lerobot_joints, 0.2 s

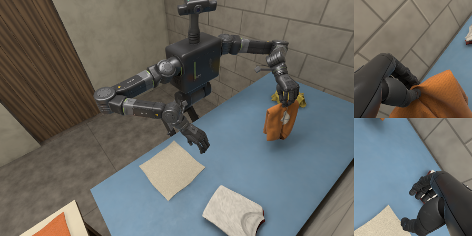R joints 55 91 -59 131 79 -49 14, 355 -307 982, 0 0 -100, 87 50 0, 47, tips 15 16 124, 21 78 126, 4 78 125, -13 78 122, -28 80 110. L joints 77 50 -67 120 49 -61 44, 507 112 1083, 32 -14 -94, -82 45 -34, 0, tips 14 -37 125, 20 -52 126, 4 -51 126, -13 -47 122, -28 -49 109. Torso joints 322. Base. Camera 790 -679 1712, -61 39 -69, 61 79 -9
{"right_j1.pos": 54.6, "right_j2.pos": 91.4, "right_j3.pos": -59.1, "right_j4.pos": 131.2, "right_j5.pos": 78.7, "right_j6.pos": -49.0, "right_j7.pos": 13.8, "right_grip.pos": 49, "right_thumb_x.pos": 14.5, "right_thumb_y.pos": 15.7, "right_thumb_z.pos": 124.1, "right_index_x.pos": 20.9, "right_index_y.pos": 77.6, "right_index_z.pos": 125.6, "right_middle_x.pos": 3.8, "right_middle_y.pos": 77.6, "right_middle_z.pos": 124.9, "right_ring_x.pos": -12.7, "right_ring_y.pos": 78.2, "right_ring_z.pos": 121.6, "right_little_x.pos": -27.7, "right_little_y.pos": 79.8, "right_little_z.pos": 109.5, "left_j1.pos": 77.1, "left_j2.pos": 50.1, "left_j3.pos": -67.3, "left_j4.pos": 119.7, "left_j5.pos": 49.5, "left_j6.pos": -61.3, "left_j7.pos": 43.6, "left_grip.pos": 0, "left_thumb_x.pos": 14.1, "left_thumb_y.pos": -37.5, "left_thumb_z.pos": 124.8, "left_index_x.pos": 20.4, "left_index_y.pos": -52.0, "left_index_z.pos": 126.0, "left_middle_x.pos": 3.9, "left_middle_y.pos": -50.9, "left_middle_z.pos": 126.2, "left_ring_x.pos": -12.9, "left_ring_y.pos": -47.2, "left_ring_z.pos": 122.0, "left_little_x.pos": -27.7, "left_little_y.pos": -48.8, "left_little_z.pos": 109.3, "t1.pos": 321.6, "forward.pos": 0.0, "left.pos": 0.0, "turn_left.pos": 0.0}

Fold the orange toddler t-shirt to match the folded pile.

{"right_j1.pos": 54.6, "right_j2.pos": 91.4, "right_j3.pos": -59.2, "right_j4.pos": 131.2, "right_j5.pos": 78.8, "right_j6.pos": -48.9, "right_j7.pos": 13.8, "right_grip.pos": 48, "right_thumb_x.pos": 14.7, "right_thumb_y.pos": 15.7, "right_thumb_z.pos": 124.1, "right_index_x.pos": 20.8, "right_index_y.pos": 77.6, "right_index_z.pos": 125.6, "right_middle_x.pos": 3.8, "right_middle_y.pos": 77.7, "right_middle_z.pos": 124.9, "right_ring_x.pos": -12.7, "right_ring_y.pos": 77.4, "right_ring_z.pos": 122.2, "right_little_x.pos": -27.6, "right_little_y.pos": 80.0, "right_little_z.pos": 109.5, "left_j1.pos": 76.7, "left_j2.pos": 45.9, "left_j3.pos": -67.6, "left_j4.pos": 119.2, "left_j5.pos": 41.0, "left_j6.pos": -66.9, "left_j7.pos": 51.8, "left_grip.pos": 0, "left_thumb_x.pos": 16.8, "left_thumb_y.pos": -57.3, "left_thumb_z.pos": 117.4, "left_index_x.pos": 19.7, "left_index_y.pos": -39.7, "left_index_z.pos": 121.0, "left_middle_x.pos": 4.4, "left_middle_y.pos": -46.0, "left_middle_z.pos": 123.5, "left_ring_x.pos": -12.9, "left_ring_y.pos": -47.9, "left_ring_z.pos": 121.8, "left_little_x.pos": -27.6, "left_little_y.pos": -49.6, "left_little_z.pos": 109.3, "t1.pos": 321.7, "forward.pos": 0.0, "left.pos": 0.0, "turn_left.pos": 0.0}
